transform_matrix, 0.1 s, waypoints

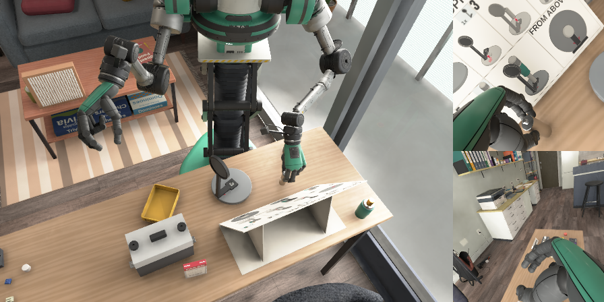R 622 -348 496, 69 30 -66, 41 -91 1, 27, tips 15 26 125, 24 67 126, 7 68 126, -10 40 66, -21 39 59. L 448 181 61, 0 0 -100, -99 -10 0, 18, tips 16 -31 124, 24 -65 125, 6 -63 125, -10 -40 62, -21 -40 55. Base. Camera 1107 -125 1109, -59 7 -80, 5 100 4
right matrix: 0.597 0.406 0.692 0.622 0.272 -0.914 0.302 -0.348 0.755 0.008 -0.656 0.496; gripper: 0.027; thumb: 0.015 0.026 0.125; index: 0.024 0.067 0.126; middle: 0.007 0.068 0.126; ring: -0.010 0.040 0.066; little: -0.021 0.039 0.059
left matrix: 0.100 -0.995 0.002 0.448 -0.995 -0.100 -0.001 0.181 0.001 -0.002 -1.000 0.061; gripper: 0.018; thumb: 0.016 -0.031 0.124; index: 0.024 -0.065 0.125; middle: 0.006 -0.063 0.125; ring: -0.010 -0.040 0.062; little: -0.021 -0.040 0.055
base: 0.000 0.000 0.000

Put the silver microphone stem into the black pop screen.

right matrix: 0.596 0.409 0.691 0.622 0.273 -0.912 0.305 -0.348 0.755 0.006 -0.656 0.495; gripper: 0.028; thumb: 0.015 0.026 0.124; middle: 0.007 0.069 0.125
left matrix: 0.103 -0.995 0.001 0.448 -0.995 -0.103 -0.013 0.181 0.013 0.000 -1.000 0.061; gripper: 0.003; thumb: 0.016 -0.040 0.121; index: 0.023 -0.061 0.124; middle: 0.006 -0.058 0.123; ring: -0.010 -0.040 0.059; little: -0.020 -0.040 0.054
base: 0.000 0.000 -0.001
